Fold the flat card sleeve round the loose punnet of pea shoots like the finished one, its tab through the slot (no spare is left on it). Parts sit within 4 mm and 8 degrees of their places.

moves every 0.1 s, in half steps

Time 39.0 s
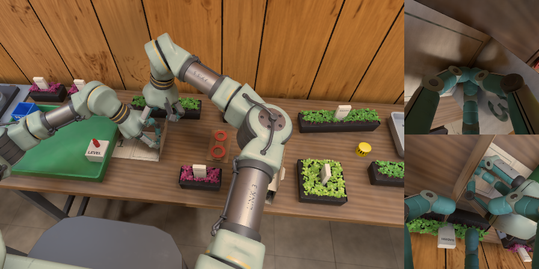C555 R461657380477597504404476514042t500471633i525515632m475514633e526613331 L456684375555583493553472580000t500504645i505495647m495495646e363643345

R510504497 L524498490
R510504497 L524498490
L524498490
R509504495 L522498491
R509504495 L522498491
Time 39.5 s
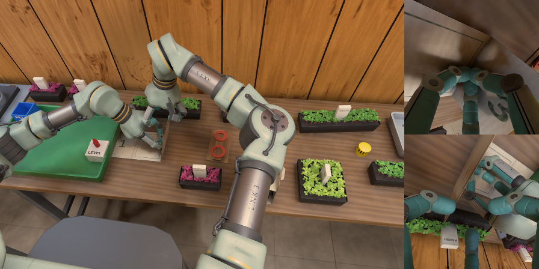C555 R462657380477597504404476514042t500471633i525515632m475514633e527613331 L458684375555583493553472580000t500504645i505495647m495495646e365643345

R510504497t500500501 L522498491
R508502498 L522498491
R508502498 L522498491
R507502496 L522498491
R505502496t500499501
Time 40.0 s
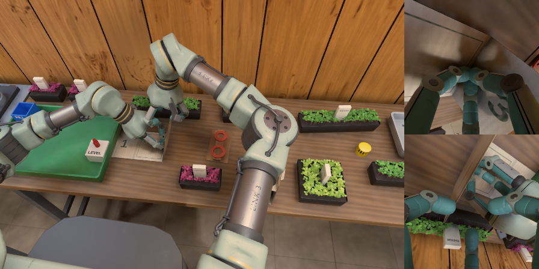C555 R463657380477597504404476514042t500471633i525515632m475514633e529614330 L459684375555583493553472580000t500504645i505495647m495495646e366643346

hold
hold
hold
hold
hold
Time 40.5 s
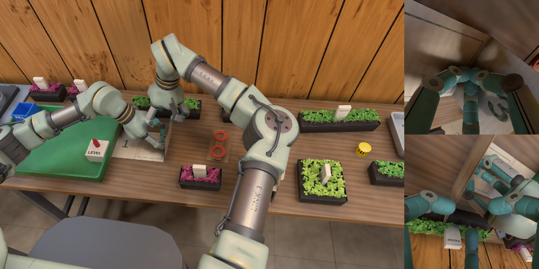C555 R464657379476597504404476514042t500471632i525515632m475514633e529614330 L460684375555583493553472580000t500504645i505495647m495495646e366643346

R503504497 L513498494
R505504496 L517498493
R510504497 L519498492
R511504496t500499502 L520498492
R513504496 L524498490
